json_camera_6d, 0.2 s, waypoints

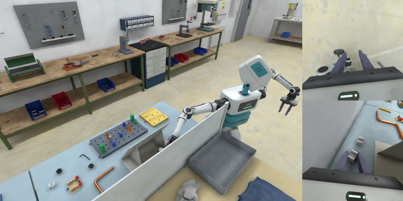R 47 524 1241, -46 88 -14, -79 -33 52, 36. L 1327 121 1715, 2 83 56, 51 47 -72, 50. Base. Camera 1147, -2 -83 -56
{"right": {"position": [0.047, 0.524, 1.241], "rotation": [-0.409, -0.345, -0.845, -0.789, -0.332, 0.518], "gripper": 0.036}, "left": {"position": [1.327, 0.121, 1.715], "rotation": [0.859, -0.296, 0.417, 0.511, 0.472, -0.718], "gripper": 0.050}, "base": [0.000, 0.000, 0.000]}

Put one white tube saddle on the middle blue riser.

{"right": {"position": [0.047, 0.524, 1.241], "rotation": [-0.409, -0.345, -0.845, -0.789, -0.331, 0.518], "gripper": 0.000}, "left": {"position": [1.327, 0.121, 1.715], "rotation": [0.859, -0.296, 0.417, 0.511, 0.472, -0.718], "gripper": 0.050}, "base": [0.000, 0.000, 0.000]}
